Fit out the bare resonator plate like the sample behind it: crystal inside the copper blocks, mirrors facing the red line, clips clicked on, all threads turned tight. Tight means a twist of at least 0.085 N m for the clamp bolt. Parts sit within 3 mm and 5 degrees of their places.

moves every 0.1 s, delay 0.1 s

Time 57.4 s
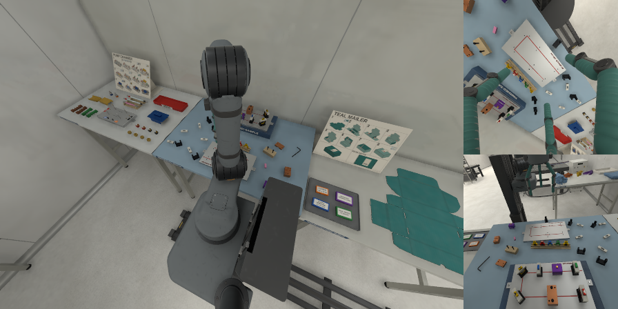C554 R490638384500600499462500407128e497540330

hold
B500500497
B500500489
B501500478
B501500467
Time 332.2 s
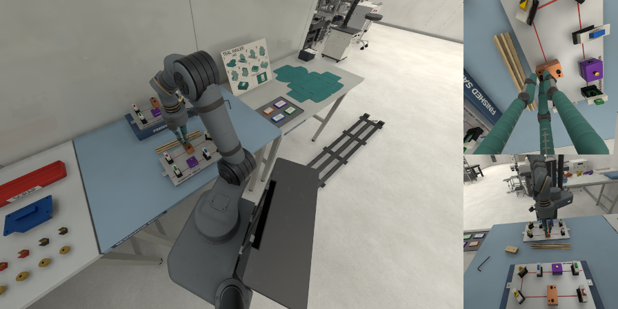C554 R439650380500600500592501461017e479548343

R500502500500448500500
R500501500501468500500
R501500500501489500500
hold
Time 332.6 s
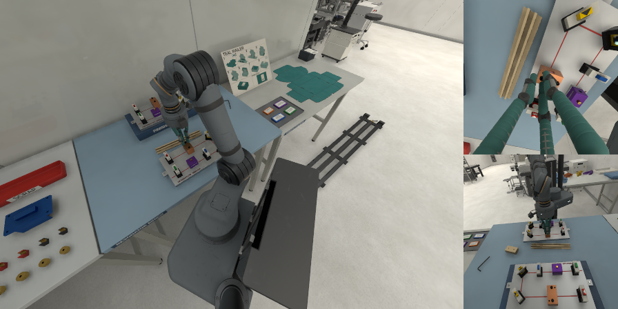C554 R439651380499600500598501521017e479548343

R500500500
R500500500500505500483
R500500500499524500500
R500500500499545500500e500503502
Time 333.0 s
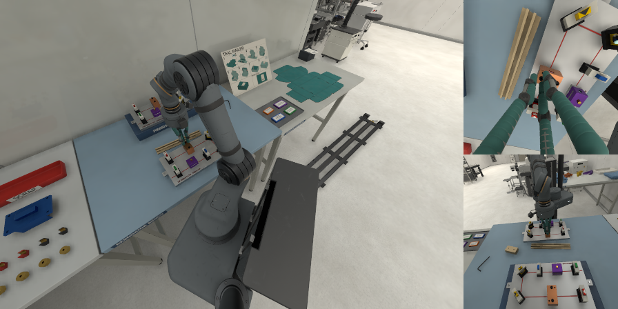C554 R440651380499600500599501514013e479548343

R499500500500555500500
R499500501500557500500
R499500501500557500500
R499500501500557500500
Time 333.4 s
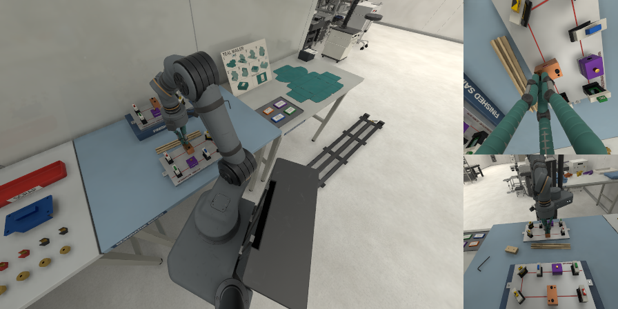C554 R440651380500600500577500436008e479549343

R499500501500556501500
R499500501500556501500
R499500501500556501500e502503500
R499500501500556501500
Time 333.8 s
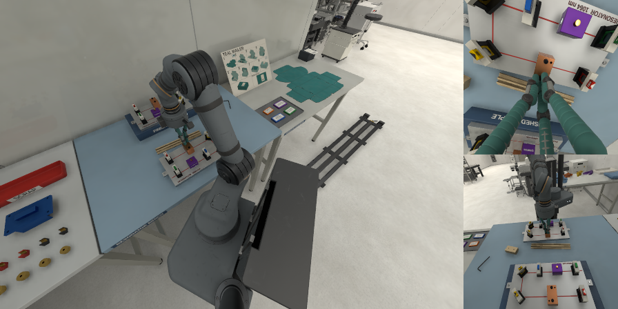C554 R440651379501600500501500400007e479548343

R499500501500556501500
R499500501500557501500
R499500501500557501500
R499500501499556501500
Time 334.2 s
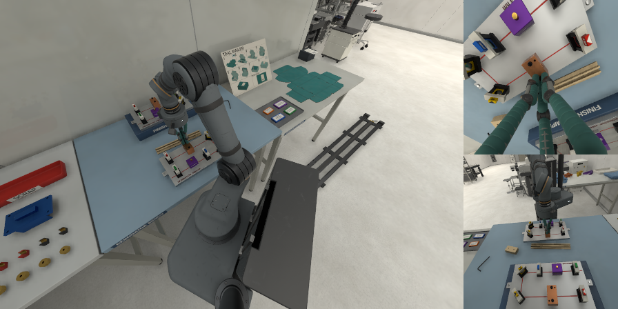C554 R440651379501600500424501435007e479549343

R499500501499556501500
R499500501500556500500
R499500501500556500500e502502500
R499500501500557500500
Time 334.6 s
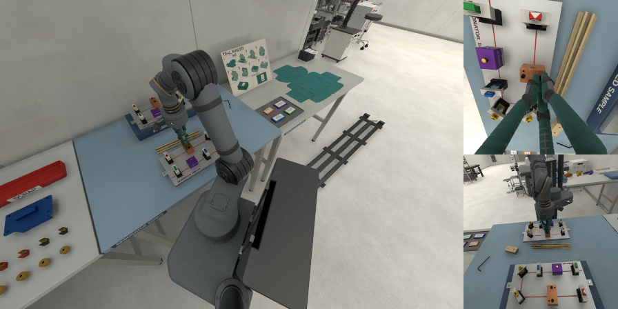C554 R440651379501600499401501516007e478548344

R499500501500557501500
R499500501500556500500
R499500501500556500500
R499500501500557500500
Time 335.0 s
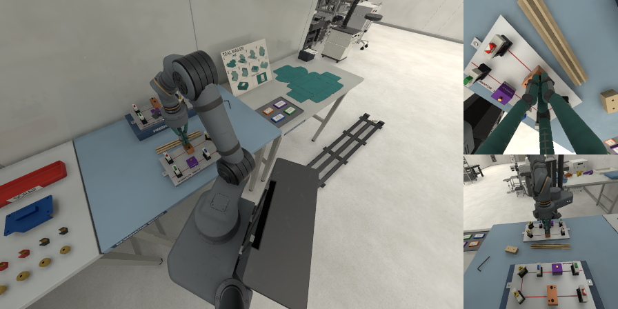C554 R440651380500600499449501586007e478549344

R499500501500557500500
R499500501500556500500e502501499
R499500501500556500500
R499500501500552500500
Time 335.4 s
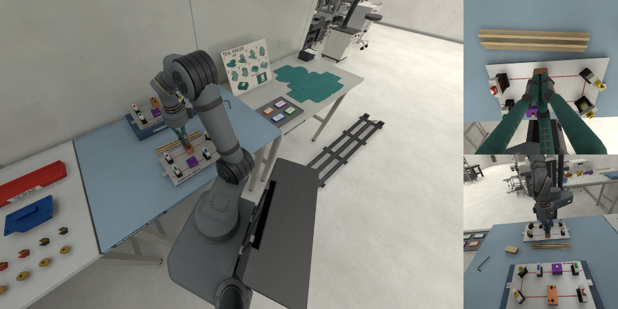C554 R440651380500600499533501595007e478548344

R499500501500532500500
R499500501500511500500
hold
hold
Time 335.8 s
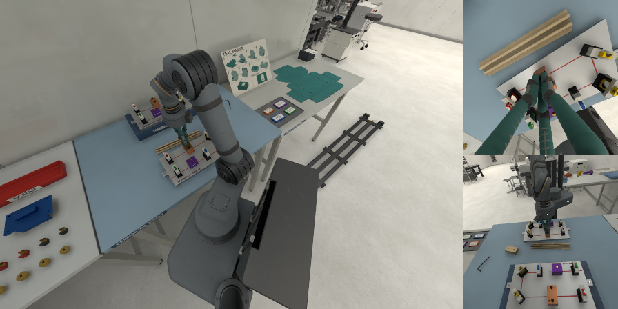C554 R440651380500600499567500574007e478548344

R499500501501476500510
R499500501501451500500
R499499501500443500500
R501499500500443500500
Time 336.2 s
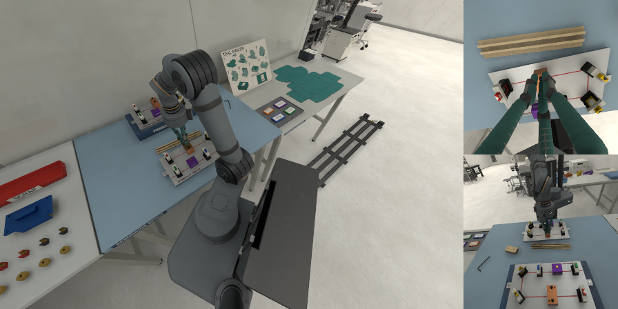C554 R439651380500600500526500597016e478548343

R500499500500443500500
R500499500500443500500e503503500
R500500500500444500500
R501500500500444500500
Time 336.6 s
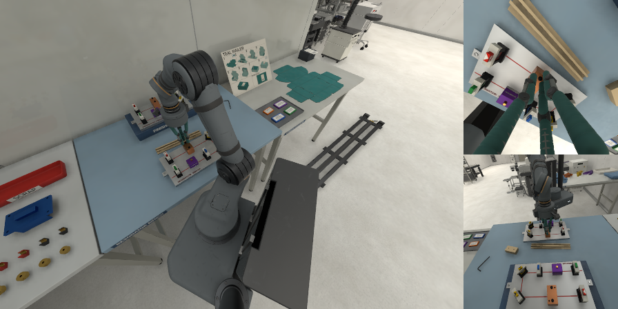C554 R439650380500600500442500582017e479548344

R500500500500443500500
R500500500501443500500
R500500500501444500500
R500500500500444500500
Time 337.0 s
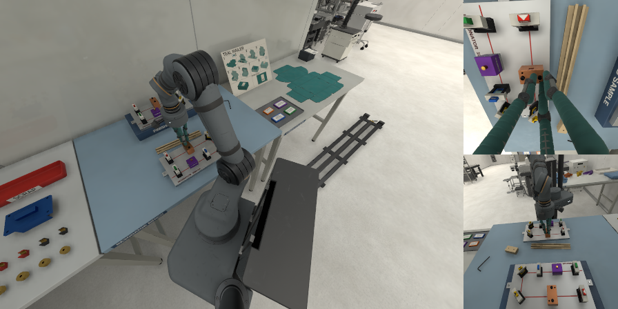C554 R439650380500600500400500509017e479548343

R500500500500444499500
R500500500500444499500
R500500500500443500500
R500500500500443500500e503503500
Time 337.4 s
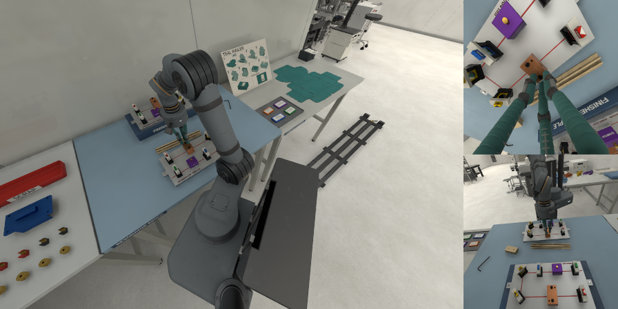C554 R439650380500600500429500430017e478548343

R501500500500444500500
R501500500500444500500
R499500500501444500500
R499500500501443500500
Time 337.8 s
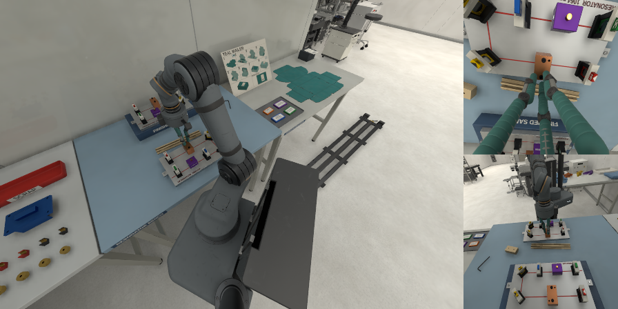C554 R440650380500600500508500400017e479549343

R500500500500443499500
R500500500500444499500
R500500500501444500500
R500500500501444500500
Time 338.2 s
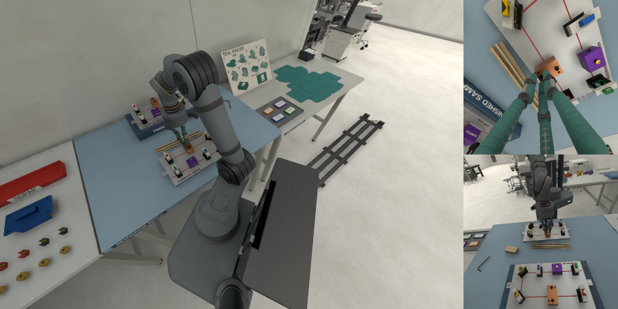C554 R439650380500600500581500442017e479548343

R501501500500444500500
R500502500500447499500e501504501
R500501500500467500500
R500500500500489500500
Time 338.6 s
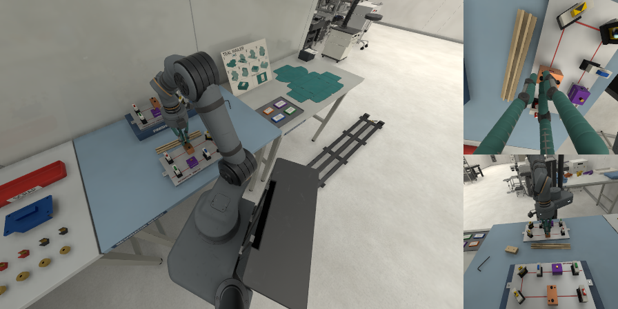C554 R439651380500600500598500517017e479549343

hold
hold
R500500500500524500483
R501500500500548500500
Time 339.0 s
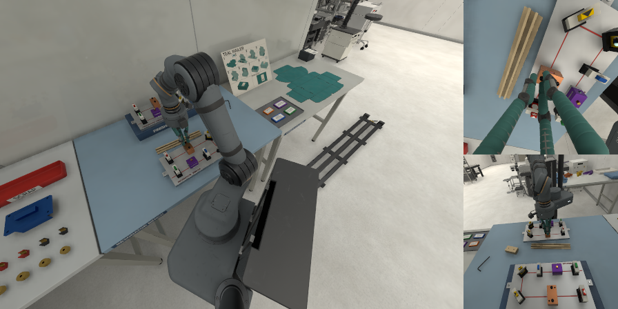C554 R439651380500600500599500516017e479549344

R500500500500556500500
R500500500500557500500
R500500500500557500500
R499500501500556501500
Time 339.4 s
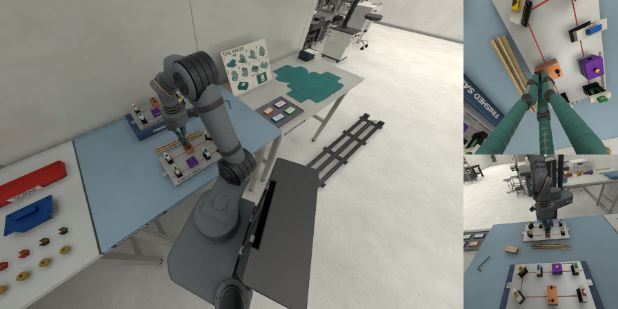C554 R440651380500600500577500436008e479549344

R499500501500556501500
R499500501500556500500e501503500
R499500501500556500500
R499500501500557501500
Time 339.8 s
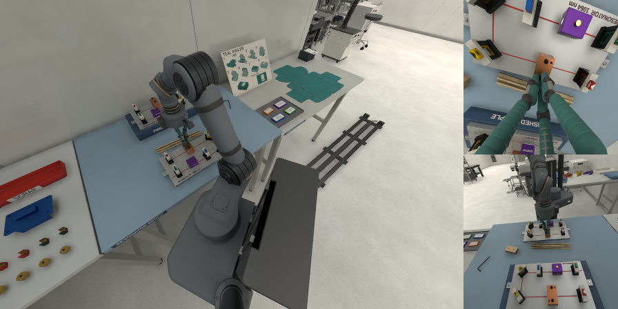C554 R440651379501600500502500400007e479549343

R499500501500557501500
R499500501500556501500
R499500501500556501500
R499500501500556501500
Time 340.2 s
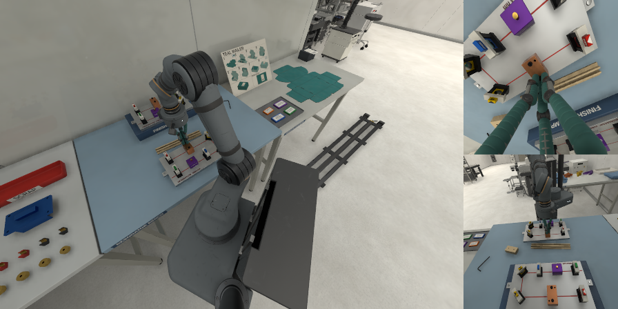C554 R440651379501600500432501427007e478549344

R499500501500556501500
R499500501500556501500e502502500
R499500501500556501500
R499500501500556501500
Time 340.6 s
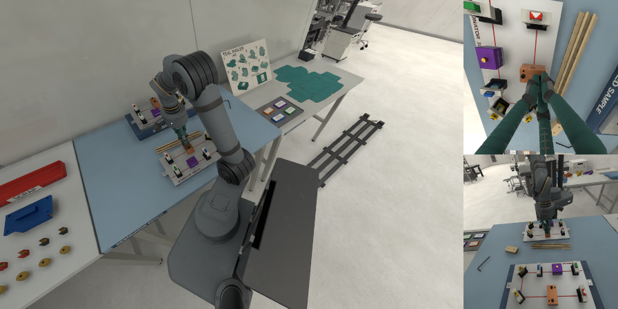C554 R440651379501600500401501515007e478549344

R499500501500556500500
R499500501500557500500
R499500501500557500500
R499500501500556501500e502501500
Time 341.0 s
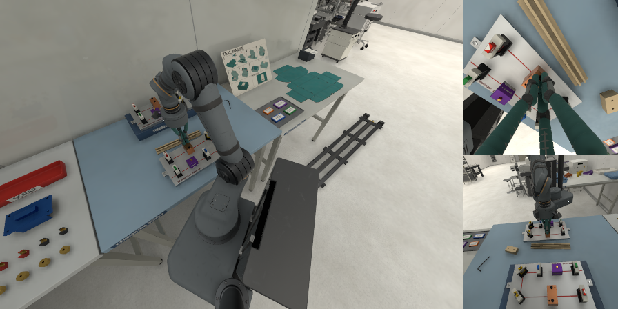C554 R440651379500600500448501585007e478548344

R499500501500556501500
R499500501500554501500
R499500501500541500500
R499500500500482500500
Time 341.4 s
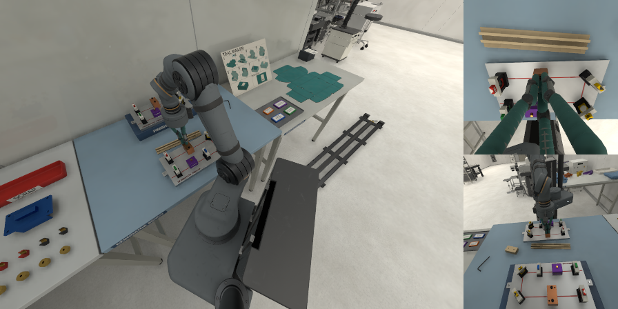C554 R440651380500600500526500597007e479548344

hold
hold
hold
hold
R499500501500510500500
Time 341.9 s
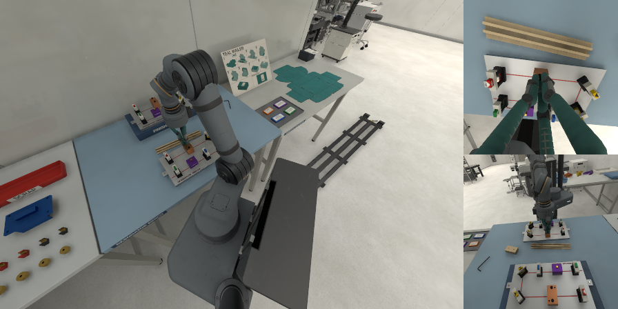C554 R440651379500600500504500600007e478548344

R499500501500521500500
R499500500500525500500
R499500500501525500500
R500500500500500500500
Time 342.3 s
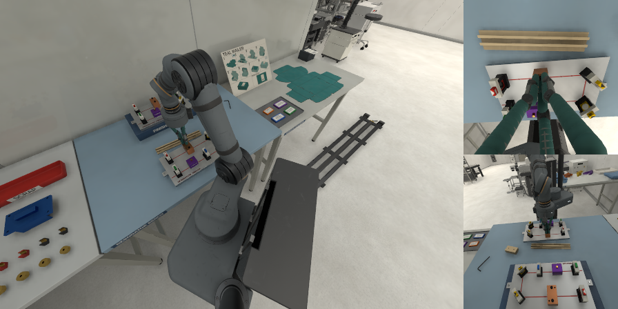C554 R439651379500600500528500596007e478548344

hold
hold
hold
hold
R500500500500500500540
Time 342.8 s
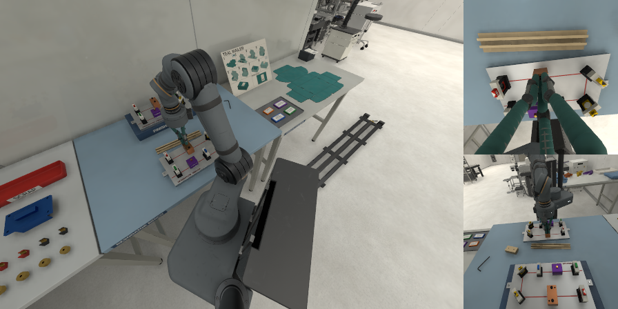C554 R440651379500600500528500596007e478548344

R500500500500500500540
R500500500500500500540
R500500500500500500540
R500500500500500500540
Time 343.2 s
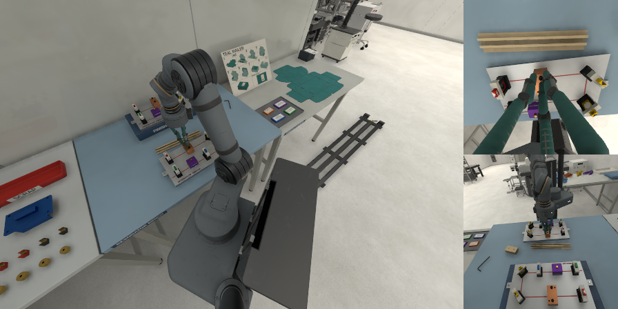C554 R440651379500600500528500596022e478548344

R500500500500500500540
R500500500500500500540
hold
hold
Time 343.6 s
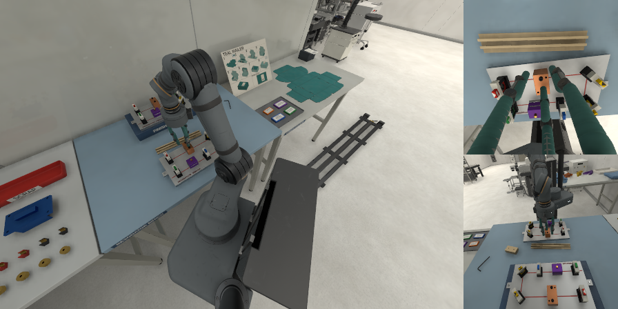C554 R439651380500600500527500596056e478548343

hold
hold
hold
hold
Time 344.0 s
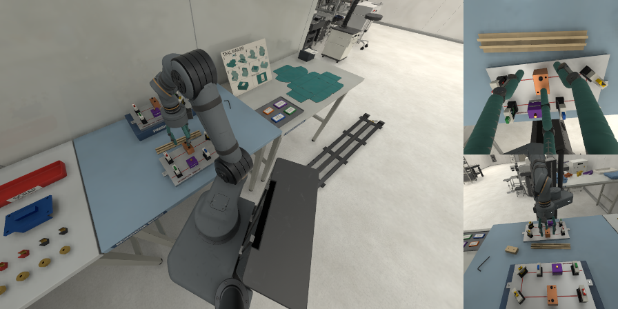C554 R439651380500600500527500596076e478548343

R500496499
R500489499
R502478497
R505465493
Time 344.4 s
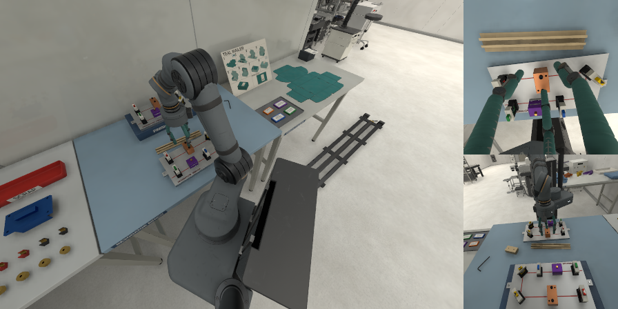C554 R440649379500600500528500596078e479547343

R509457485
R515454476
R517461473
R515471475
